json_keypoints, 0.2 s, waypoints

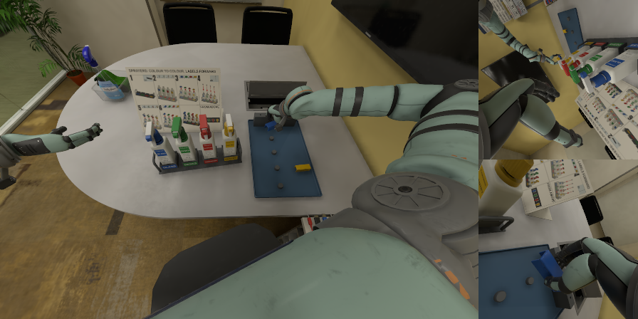R 477 -366 188, 3 -21 -98, 99 14 0, 20, tips 13 24 104, 20 57 105, 5 56 105. L 520 217 340, 87 -35 -35, 38 93 0, 73, tips 13 3 104, 18 -82 105, 3 -82 105. Base. Head -24 53. Camera 102 -30 651, 49 -24 -84, -40 -92 3
{"right": {"points": [472.9, -340.7, 305.3, 456.7, -369.2, 188.2, 496.3, -363.7, 188.2], "thumb": [12.9, 23.7, 104.2], "index": [20.0, 56.6, 105.0], "middle": [5.0, 56.0, 105.1]}, "left": {"points": [415.7, 259.6, 381.4, 537.5, 260.4, 339.8, 502.4, 174.1, 339.8], "thumb": [13.1, 3.5, 104.4], "index": [17.7, -82.1, 105.1], "middle": [3.4, -82.5, 105.1]}, "base": [0.0, 0.0, 0.000], "head": [-0.414, 0.918]}

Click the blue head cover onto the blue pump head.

{"right": {"points": [479.3, -295.0, 346.0, 475.0, -322.5, 228.6, 499.2, -315.2, 228.8], "thumb": [14.0, 40.4, 98.1], "index": [19.0, 48.8, 102.8], "middle": [5.2, 47.7, 101.6]}, "left": {"points": [415.7, 260.4, 381.3, 537.6, 260.5, 340.1, 502.1, 174.4, 340.1], "thumb": [13.1, 3.4, 104.4], "index": [17.7, -82.5, 105.2], "middle": [3.2, -83.0, 105.1]}, "base": [0.0, -0.2, 0.000]}
